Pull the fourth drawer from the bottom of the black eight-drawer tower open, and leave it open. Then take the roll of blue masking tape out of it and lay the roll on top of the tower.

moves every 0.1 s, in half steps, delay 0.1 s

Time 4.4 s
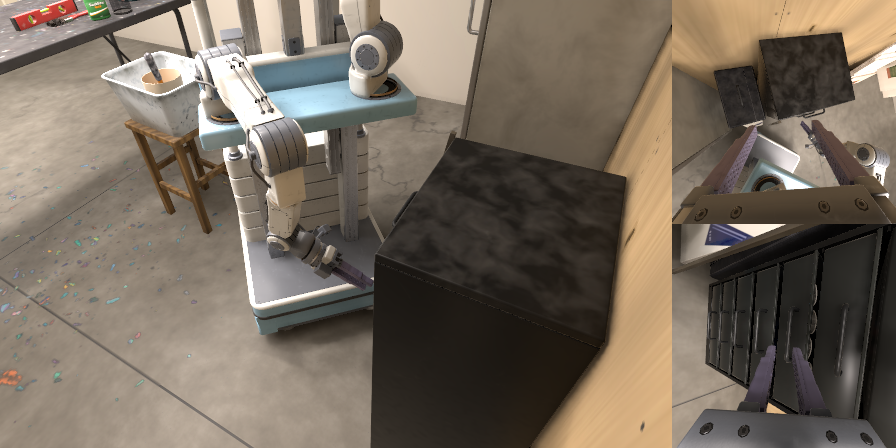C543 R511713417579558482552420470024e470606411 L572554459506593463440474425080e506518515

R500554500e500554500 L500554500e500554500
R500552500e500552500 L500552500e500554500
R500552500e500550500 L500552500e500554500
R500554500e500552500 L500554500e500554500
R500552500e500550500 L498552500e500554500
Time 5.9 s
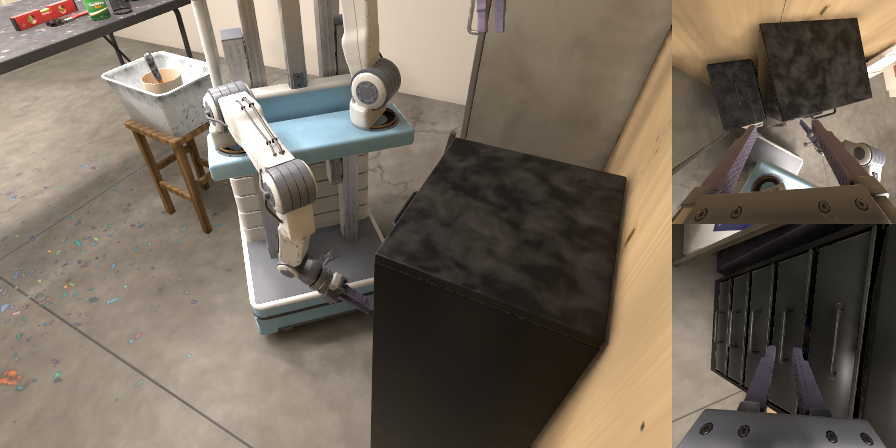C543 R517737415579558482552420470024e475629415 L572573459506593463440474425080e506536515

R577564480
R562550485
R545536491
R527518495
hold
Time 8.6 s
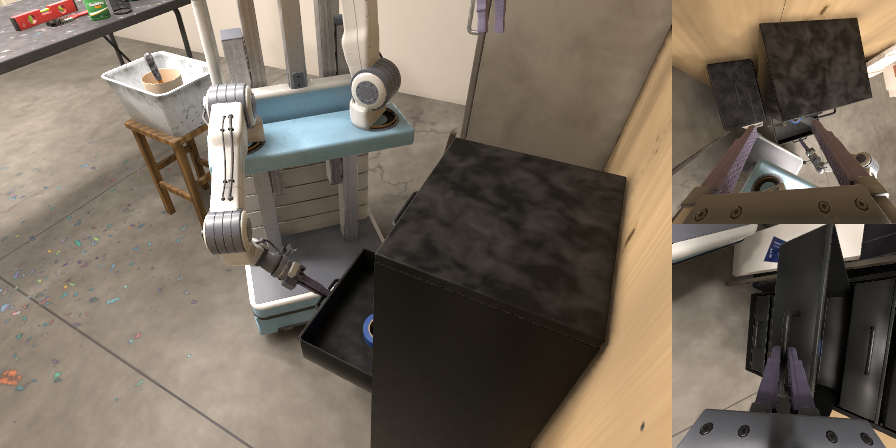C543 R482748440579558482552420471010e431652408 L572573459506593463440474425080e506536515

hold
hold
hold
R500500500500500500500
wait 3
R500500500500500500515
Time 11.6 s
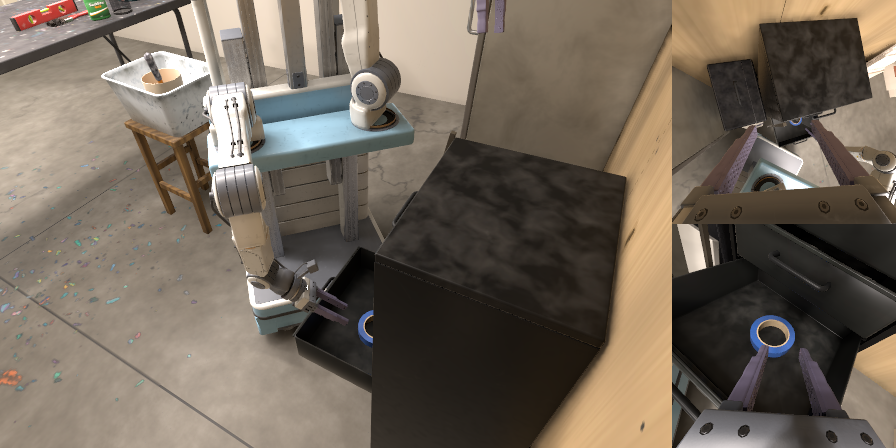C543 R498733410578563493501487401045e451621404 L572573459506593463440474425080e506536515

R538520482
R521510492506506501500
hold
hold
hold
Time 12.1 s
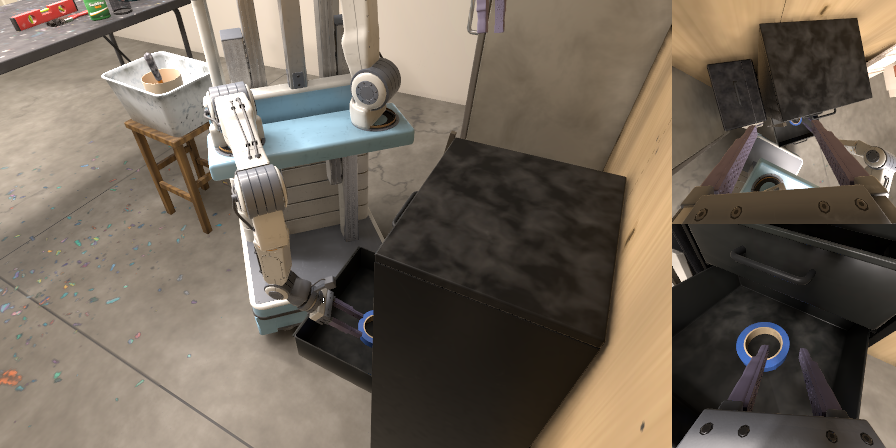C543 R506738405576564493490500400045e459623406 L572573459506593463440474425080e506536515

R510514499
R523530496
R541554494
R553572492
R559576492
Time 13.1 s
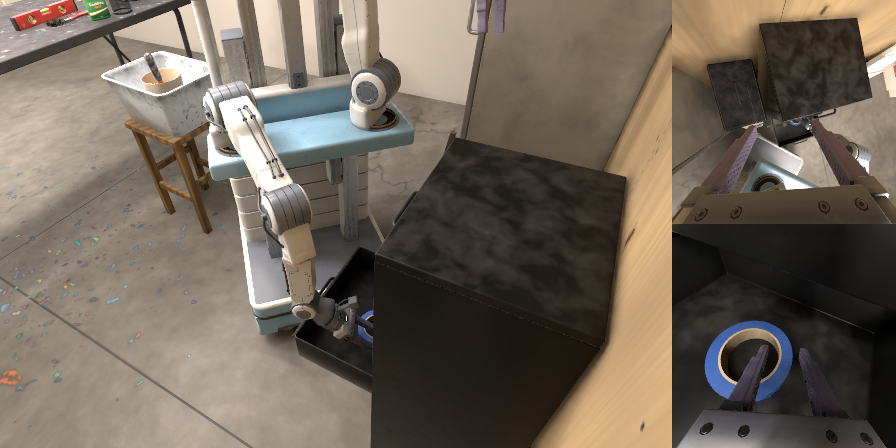C543 R520756404576564493491500400045e468641414 L572573459506593463440474425080e506536515

hold
R500500500500500500460
R500500500500500500460
R500500500500500500460
hold
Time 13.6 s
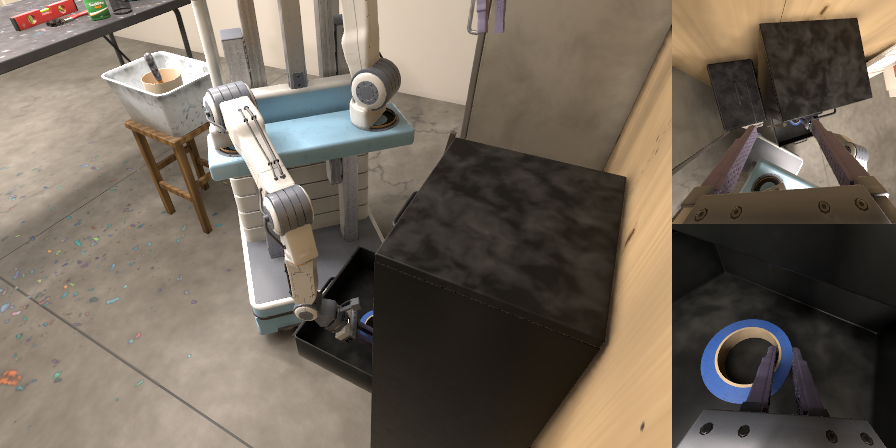C543 R521757403576564493490500400021e469643415 L572573459506593463440474425080e506536515

R498496502
R496486504
R489472505
R474454513
R459438522
R451420529
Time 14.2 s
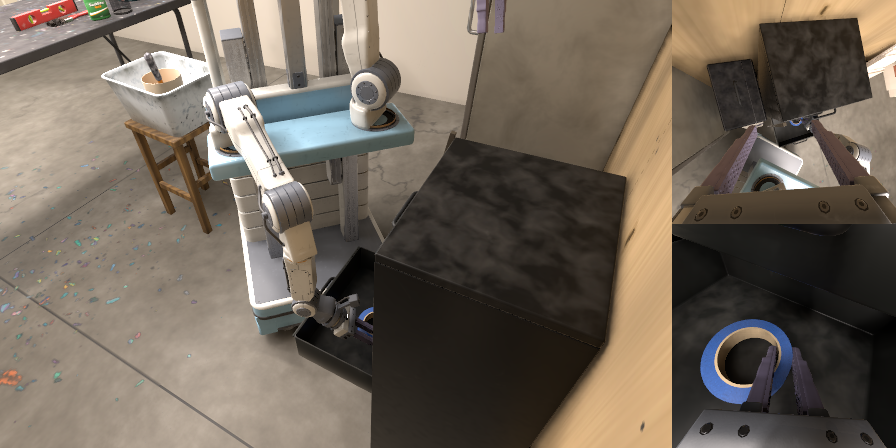C543 R519753404576565493490500400021e469639413 L572573459506593463440474425080e506536515

R453406529
R463396522
R474398515
R485412508
R491434507
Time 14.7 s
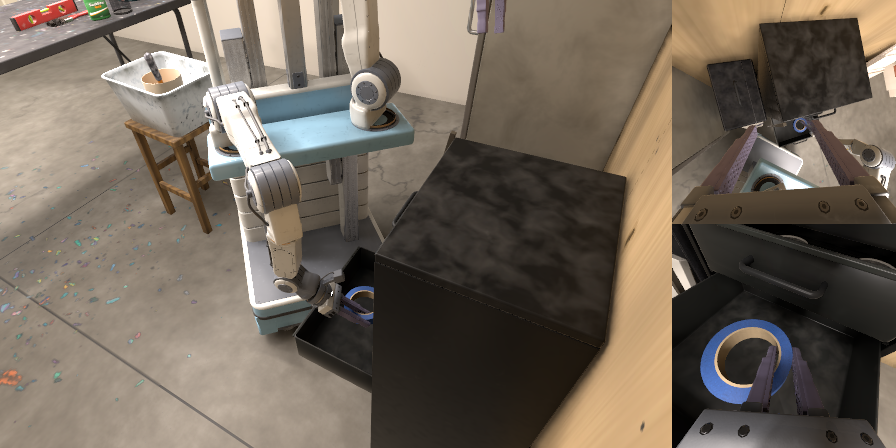C543 R511734409576565492490500400021e465620408 L572573459506593463440474425080e506536515

R496460504
hold
hold
hold
hold
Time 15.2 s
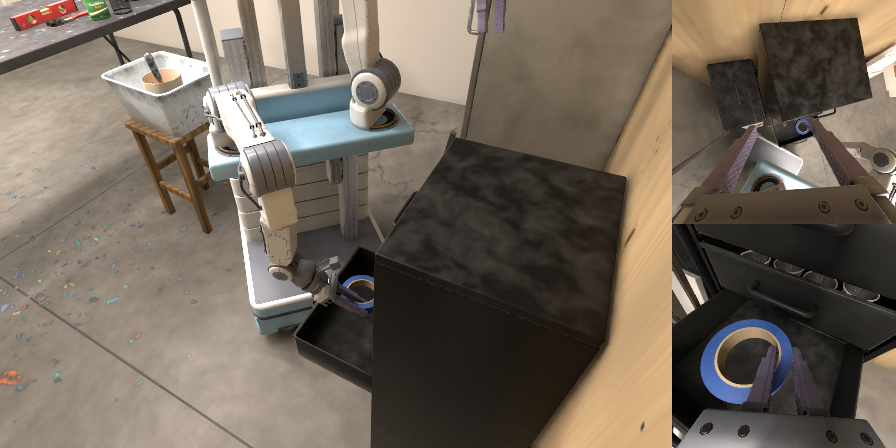C543 R509726410576565493490500400021e464612408 L572573459506593463440474425080e506536515

R498478502
R495454506
R491414509504498498500
R491386511506496499500
R491360511508494499500
R493348509508492501500
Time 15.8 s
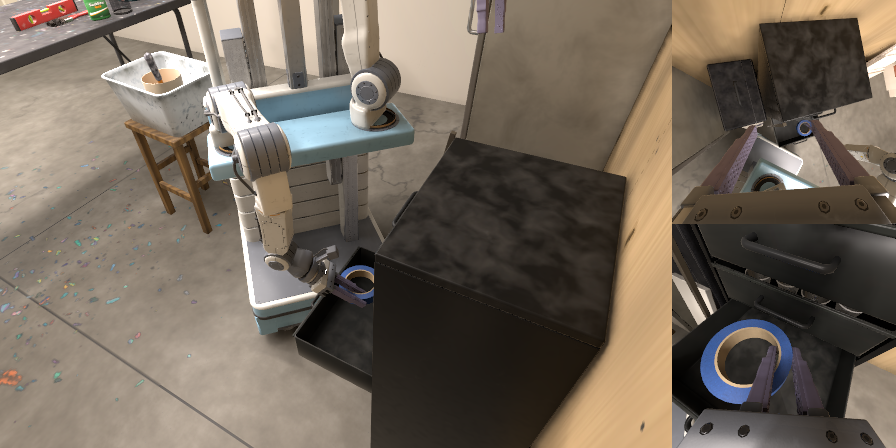C543 R508714411576564494491501400021e462600409 L572573459506593463440474425080e506536515

R493342505506492501500
R494340501504492500500
R494340495
R497340490500496502500
R502340486496500502500
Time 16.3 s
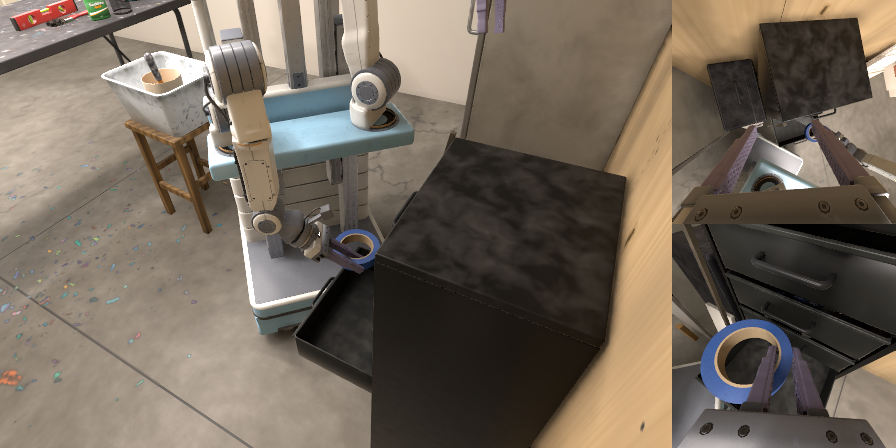C543 R507682412576565500496505400021e455568422 L572573459506593463440474425080e506536515

R508340483494502499500
R516340482492504497500
R522340482494506495500
R534342482496508496500
R544346481498510496500
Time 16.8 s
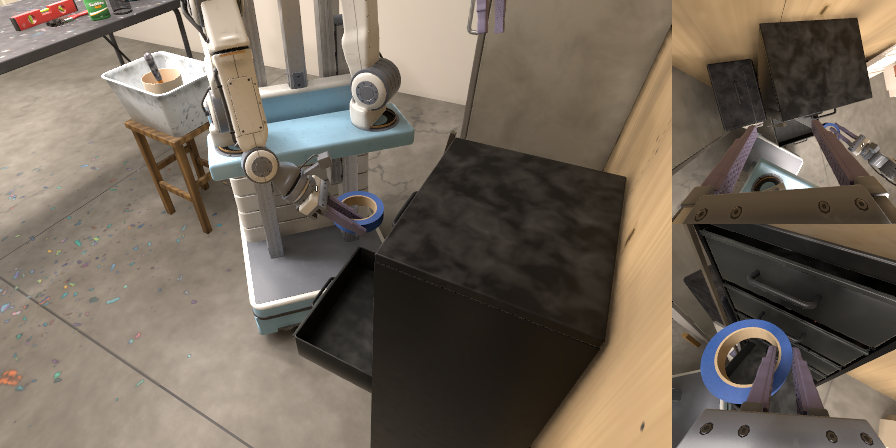C543 R509645408576564496494501400021e444542452 L572573459506593463440474425080e506536515

R561354478500512498500
R575364472504514498500
R595386458506520501500
R613412444506526503500
R628444431504530504500
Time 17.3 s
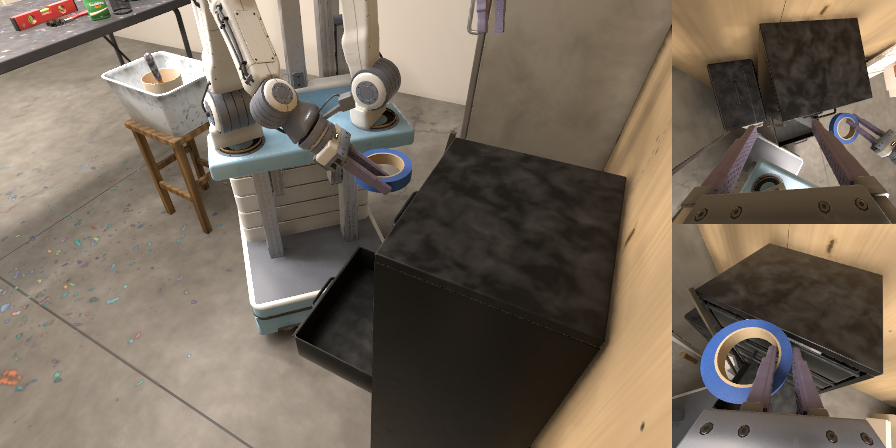C543 R524617402576565489485502401021e444539463 L572573459506593463440474425080e506536515

R635472424502530502500
R637500422498530500500
R635522426496526498500
R615542438494520495500
R590554453496512496500
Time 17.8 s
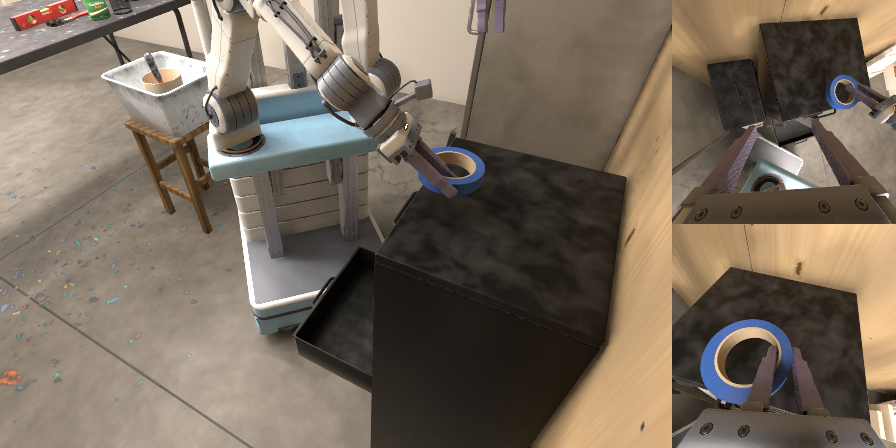C543 R552614386571566474465501406021e461547452 L572573459506593463440474425080e506536515

R551554471498508498500
R524548484500504500525
R507530495
R500518498500500500500
hold
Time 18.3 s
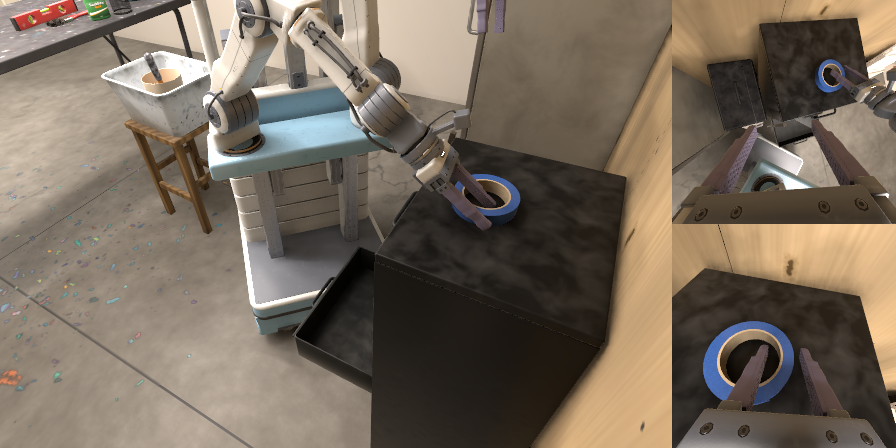C543 R561623381570565470461500408046e468553448 L572573459506593463440474425080e506536515

R498500500
R492488503
R483472508500500500507
R468450515
R456436519500500500524
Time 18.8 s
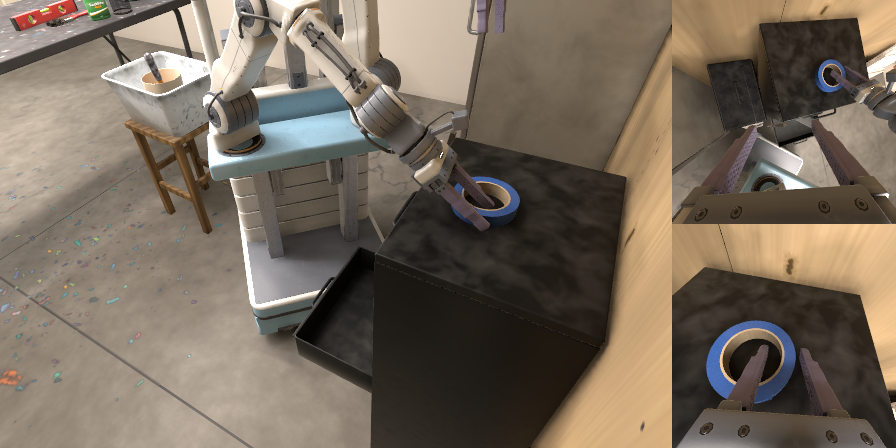C543 R560622382570565470461500408046e467552448 L572573459506593463440474425080e506536515

R445424522
R443424522500500500534
R451434521
R462450516
R477472510
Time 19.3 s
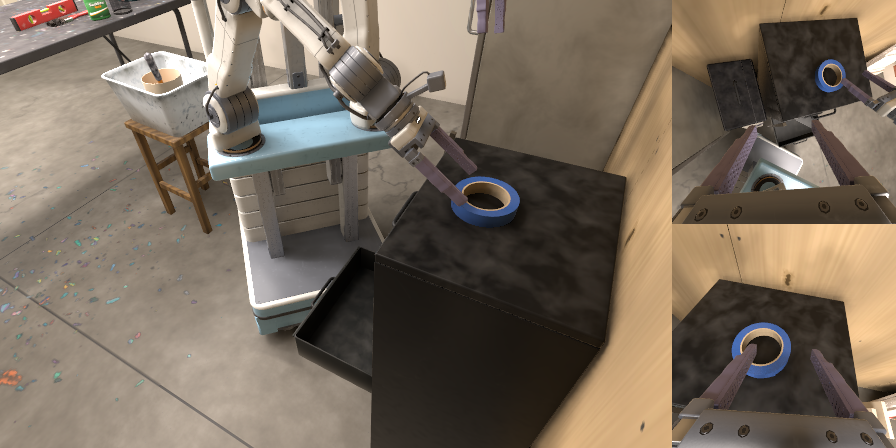C543 R549607386571564470461500408080e457544456 L572573459506593463440474425080e506536515

hold
hold
R500498500
hold
hold
hold
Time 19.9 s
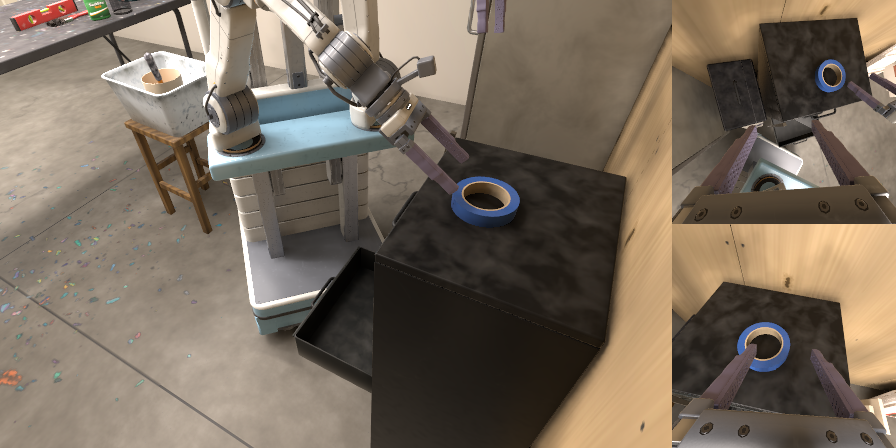C543 R547604387570565470461500408080e454542458 L572573459506593463440474425080e506536515

hold
hold
hold
hold
hold
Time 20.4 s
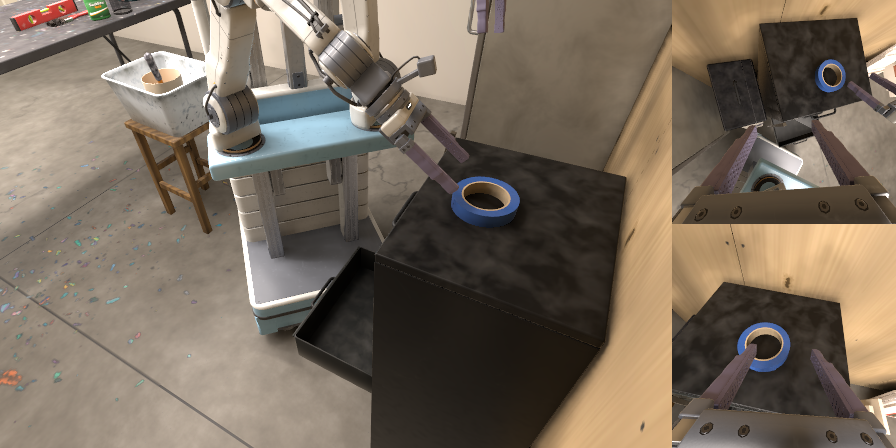C543 R547604387570565470461500408080e454542458 L572573459506593463440474425080e506536515

hold
hold
hold
hold
hold
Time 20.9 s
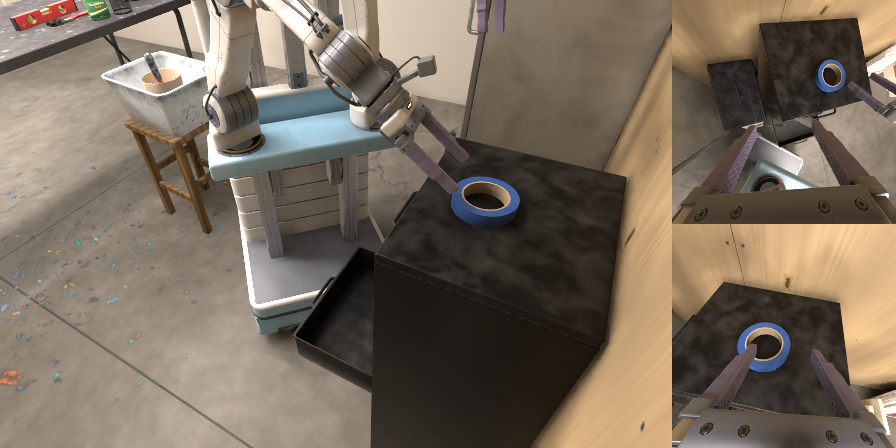C543 R547604387570565470461500408080e454542458 L572573459506593463440474425080e506536515

done
